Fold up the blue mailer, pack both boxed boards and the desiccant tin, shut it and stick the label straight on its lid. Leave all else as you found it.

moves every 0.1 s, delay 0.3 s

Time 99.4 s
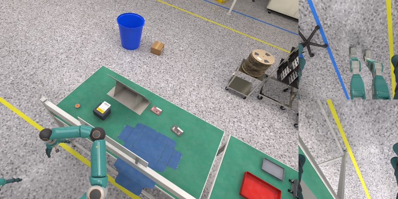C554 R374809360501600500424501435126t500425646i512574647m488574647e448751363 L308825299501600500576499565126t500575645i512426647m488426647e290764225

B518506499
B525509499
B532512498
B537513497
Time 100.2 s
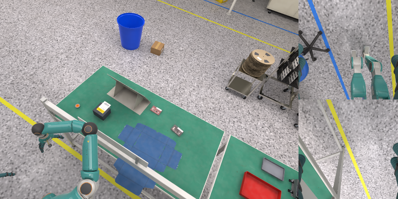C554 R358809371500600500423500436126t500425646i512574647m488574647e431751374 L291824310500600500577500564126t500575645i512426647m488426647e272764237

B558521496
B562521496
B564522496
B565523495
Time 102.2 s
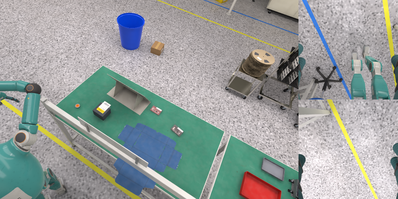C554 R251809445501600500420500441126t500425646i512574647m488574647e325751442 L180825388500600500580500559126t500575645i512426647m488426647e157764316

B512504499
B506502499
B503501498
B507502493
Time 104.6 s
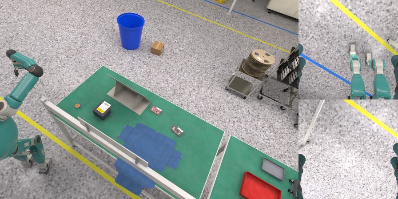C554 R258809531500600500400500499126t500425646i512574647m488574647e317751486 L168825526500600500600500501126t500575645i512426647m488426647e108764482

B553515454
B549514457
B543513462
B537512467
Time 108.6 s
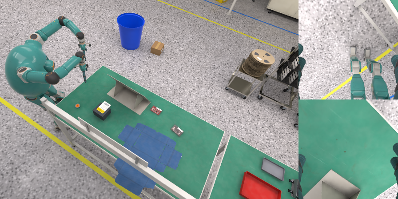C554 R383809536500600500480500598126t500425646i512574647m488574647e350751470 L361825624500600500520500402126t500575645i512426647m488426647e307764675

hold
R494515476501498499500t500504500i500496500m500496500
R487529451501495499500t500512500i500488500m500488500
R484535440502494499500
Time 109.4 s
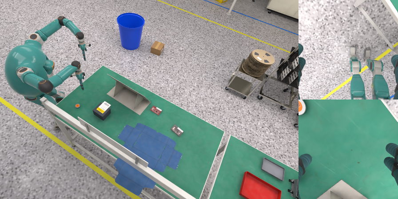C554 R376823513503600502473499596106t500437646i512561647m488561647e338757448 L361824623500600500520500402126t500575645i512426647m488426647e306764675

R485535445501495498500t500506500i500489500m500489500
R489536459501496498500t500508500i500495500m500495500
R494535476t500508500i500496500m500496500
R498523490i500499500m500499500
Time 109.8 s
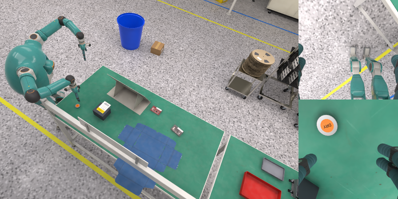C554 R369838488505600505465497594085t500445645i512547646m488547646e320762431 L361825624500600500520500402126t500575645i512426647m488426647e306764675

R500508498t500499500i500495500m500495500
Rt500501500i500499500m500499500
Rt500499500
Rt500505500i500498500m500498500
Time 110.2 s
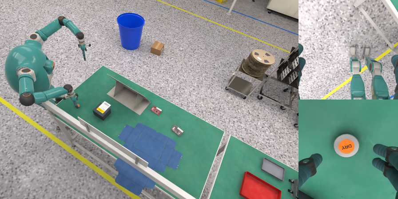C554 R367848482506600505463497593075t500452646i512544646m488544646e316763429 L361825624500600500520500402126t500575645i512426647m488426647e306764675

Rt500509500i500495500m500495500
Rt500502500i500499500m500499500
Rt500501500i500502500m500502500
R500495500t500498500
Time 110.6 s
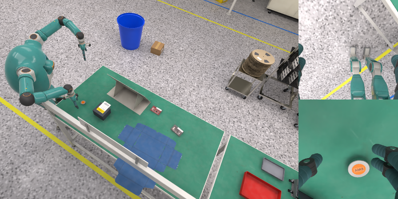C554 R367848482506600505463497593069t500455646i512541646m488541646e316763429 L361825624500600500520500402126t500575645i512426647m488426647e306764675

R500487500
R508483507
R523487520e524498515
R530498526e534500521
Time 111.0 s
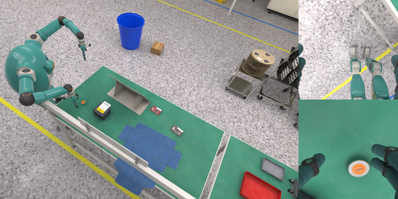C554 R367846482506600505463497593070t500456646i512543646m488543646e316763428 L361825624500600500520500402126t500575645i512426647m488426647e306764675

R524514522
R513521513
R504512504
R501503500
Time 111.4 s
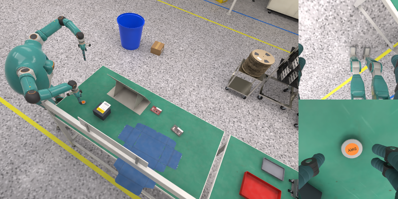C554 R377845491505600505463497593070t500455646i512543646m488543646e327763435 L361825624500600500520500402126t500575645i512426647m488426647e306764675

R500500500
hold
R500501500
R500503500
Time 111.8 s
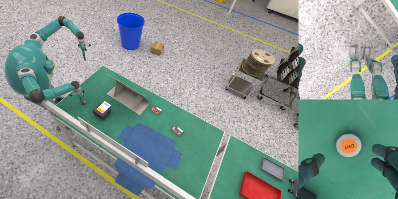C554 R379848492505600505463497593070t500455646i512543646m488543646e330765437 L361824624500600500520500402126t500575645i512426647m488426647e306764675

R500505500
R501506501
R501506501
R501506501
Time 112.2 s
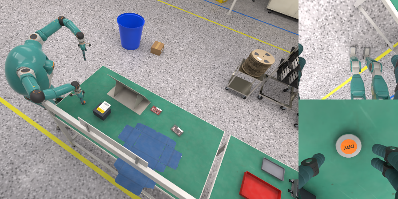C554 R379850492505600505463497593070t500455646i512543646m488543646e330765437 L361825624500600500520500402126t500575645i512426647m488426647e306764675

R501505500
R501505500
R501506500
R501506501
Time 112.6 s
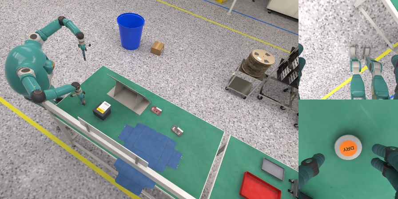C554 R379852492505600505463497593070t500455646i512543646m488543646e331766437 L361825624500600500520500402126t500575645i512426647m488426647e306764675

R501505501
R501505501
R500506500
R500506500
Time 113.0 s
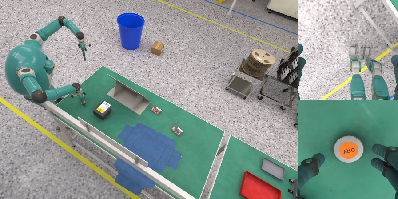C554 R380854493505600505463497593070t500455646i512543646m488543646e332767438 L361825624500600500520500402126t500575645i512426647m488426647e306764675

R500506500
R500506500500499500500
R500500500500500500500
hold
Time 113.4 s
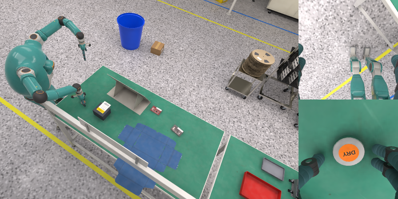C554 R380857493505600505463497593070t500455645i512543646m488543646e333768438 L361825624500600500520500402126t500575645i512426647m488426647e306764675

hold
hold
hold
hold
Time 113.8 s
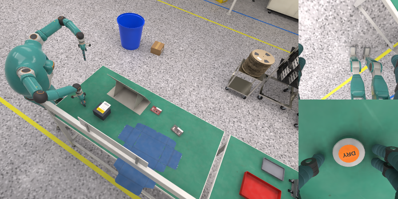C554 R380857493505600505463497593070t500455645i512543646m488543646e333768438 L361825624500600500520500402126t500575645i512426647m488426647e306764675

Rt500502500i500498500m500498500
R500500500500499500500t500510500i500490500m500490500
Rt500512500i500488500m500488500
Rt500512500i500488500m500488500
Rt500512500i500488500m500488500
Rt500502500i500498500m500498500
Rt500505499i500497499m500497499
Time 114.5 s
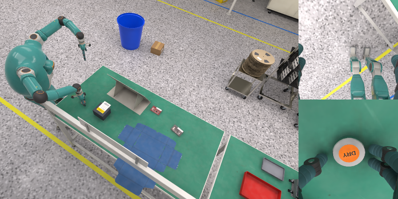C554 R380857493506600505463498593053t500464646i512534647m488534647e333768438 L361825624500600500520500402126t500575645i512426647m488426647e306764675

Rt500508498i500494499m500496499
Ri500493499
Rt500508498i500491498m500495499
Rt500508498i500489498m500496499
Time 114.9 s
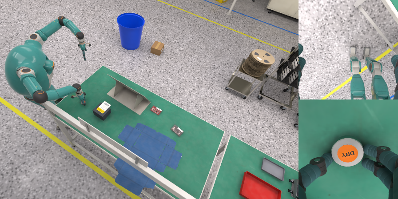C554 R380857493505600505463497593041t500470645i512530647m488527646e333768438 L361825624500600500520500402126t500575645i512426647m488426647e306764675

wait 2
R500493500
R500483500
R500467501
R498456504500498500500
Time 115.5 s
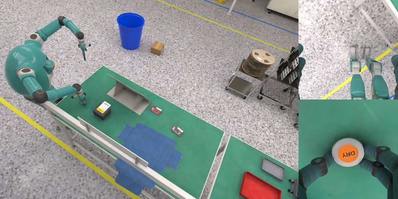C554 R380857493505600505463497593038t500471645i512529647m488524646e333768438 L361825624500600500520500402126t500575645i512426647m488426647e306764675

R495454513500493500500
R491457522500487501500
R488461529500483501500
R487463532500481500500
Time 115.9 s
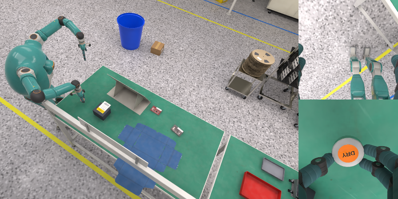C554 R379841494506600505460497592038t500471645i512529647m488524646e329763437 L361824624500600500520500402126t500575645i512426647m488426647e306764675

R486464534500480500500e511486514
R487466532500481500500e511486515
R492480519500488500500e507492510
R498494506e502497503
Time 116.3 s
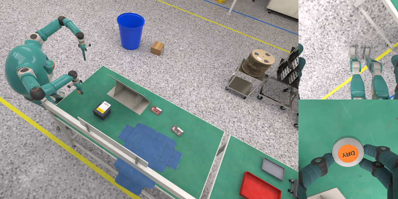C554 R374824507504600506438498578038t500471645i512529647m488524646e333758442 L361825624500600500520500402126t500575645i512426647m488426647e306764675

hold
hold
hold
hold
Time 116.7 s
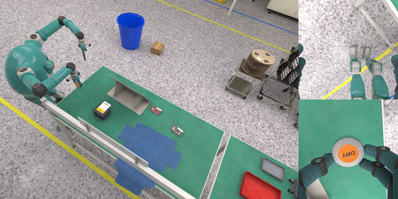C554 R371817514503600507427498568038t500471645i512529647m488524646e335755445 L361824624500600500520500402126t500575645i512426647m488426647e306763675

B500501500
B502503499
B504506497
B505509495
B507512494
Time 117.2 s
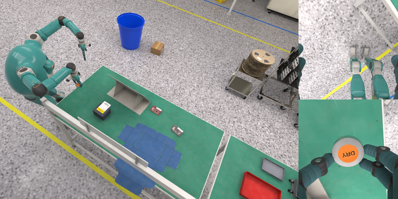C554 R371817514503600507427497568038t500471645i512529647m488524646e335756445 L361825624500600500520500402126t500575645i512426647m488426647e307763675

B509515492
B510518491
B512521490
B514524488
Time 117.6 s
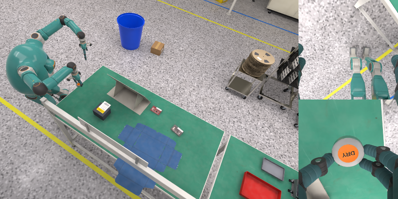C554 R372817517503600507428497570038t500471645i512529647m488524646e334756449 L364824627500600500518500402126t500575645i512426647m488426647e311763680

R500500501 B515526487
B516528486
B518530485
B519531484
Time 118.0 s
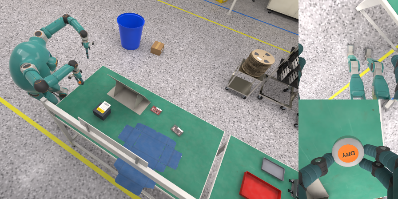C554 R374817523503600507431497572038t500471645i512529647m488524646e334756457 L370824634500600500515500401126t500575645i512426647m488426647e319763689

B520533483
B520535482
B521536482
B522537482
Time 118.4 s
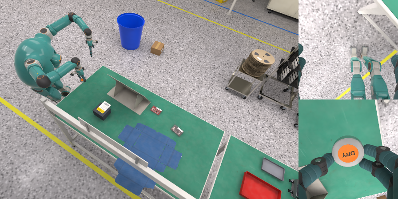C554 R378817533504600507434497575038t500471645i512529647m488524646e335756469 L379825643500600500510500401126t500575645i512426647m488426647e331763701

B522538481
B523538480
B523538480
B523538481
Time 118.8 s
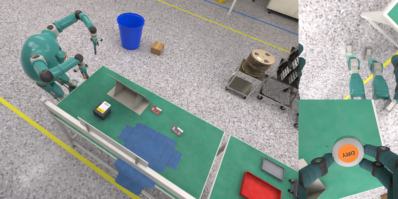C554 R383817543504600506438497579038t500471645i512529647m488524646e336756482 L390824654500600500505500400126t500575645i512426647m488426647e345763714

B523539481
B522538481
B521537481
B521536482
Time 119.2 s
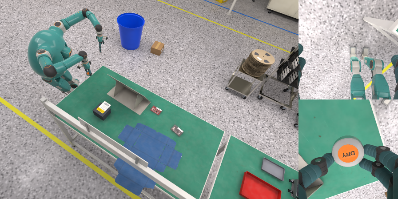C554 R389817554504600506443497582038t500471645i512529647m488524646e339756496 L402824664500600500499500400126t500575645i512426647m488426647e362763727

B521535482
B520533483
B519532484
B517530485
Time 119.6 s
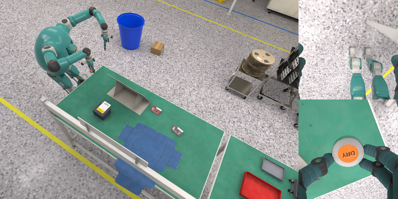C554 R395817565505600506448497585038t500471645i512529647m488524646e341756509 L414824673500600500493500400126t500575645i512426647m488426647e377763739

B516527486
B515525487
B513523488
B512521490
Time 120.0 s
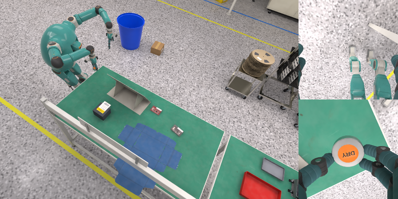C554 R400817573505600506452497588038t500471645i512529647m488524646e344756520 L425825681500600500488500401126t500575645i512426647m488426647e391763747

B511518491
B509515493
B507512494
B505509495
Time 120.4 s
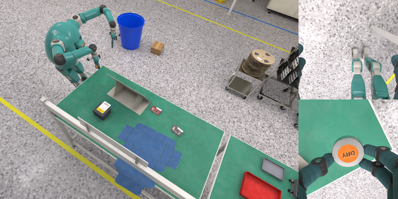C554 R405817579505600505455497589038t500471645i512529647m488524646e346756527 L433825685500600500485500401126t500575645i512426647m488426647e401763753

B503506497
hold
B501502499
B502503496
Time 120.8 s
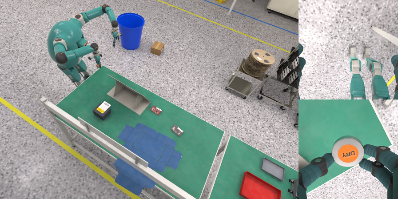C554 R407817582505600505457497590038t500471645i512529647m488524646e348756530 L437825688500600500483500401126t500575645i512426647m488426647e405763755

B504506492
B507510488
B509513484
B510516481
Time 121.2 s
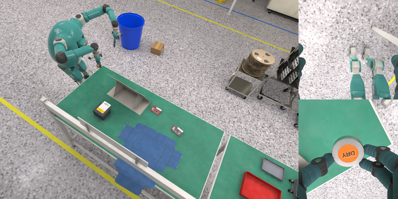C554 R407817582505600505458497591038t500471645i512529647m488524646e347756531 L438824687500600500482500402126t500575645i512426647m488426647e407763756

B512519478
B514521474
B516523471
B518526469
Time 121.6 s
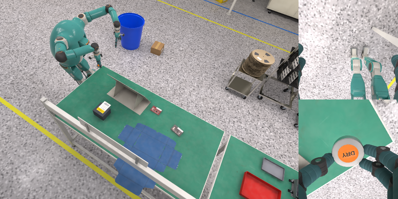C554 R408817582506600505462497593038t500471645i512529647m488524646e345756536 L444825686500600500477500403126t500575645i512426647m488426647e418763756

B520528466
B520530463
B521531461
B523533459
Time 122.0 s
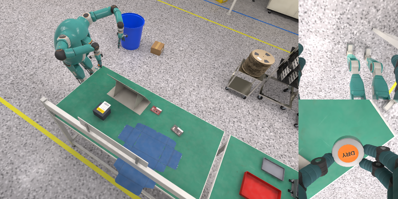C554 R409817583506600505471497596038t500471645i512529647m488524646e343756543 L455824684500600500468500405126t500575645i512426647m488426647e436763755

B524534458
B525536456
B526537455
B526537454
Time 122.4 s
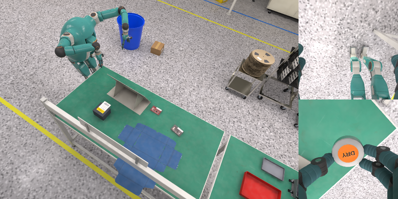C554 R411817584507600504483497598038t500471645i512529647m488524646e340756552 L469824678500600500457500410126t500575645i512426647m488426647e460763752

B527537453
B527538453
B527538453
B526538453
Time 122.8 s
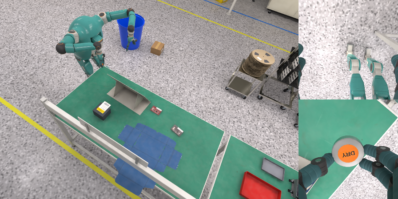C554 R414817585507600503497497600038t500471645i512529647m488524646e339756563 L485824670500600500445500417126t500575645i512426647m488426647e485763744

B526537454
B525536455
B525535456
Rt500508499i500489497m500497500 B524534458
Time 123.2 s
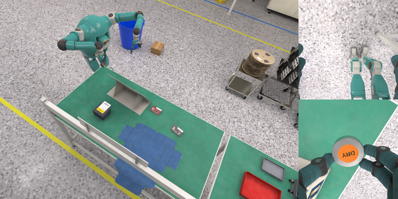C554 R417817586507600502511497599038t500471645i512529647m488524646e340756575 L499825660500600500433500425126t500575645i512426647m488426647e510763732

B523533460
B522531461
B520529463
B518528466
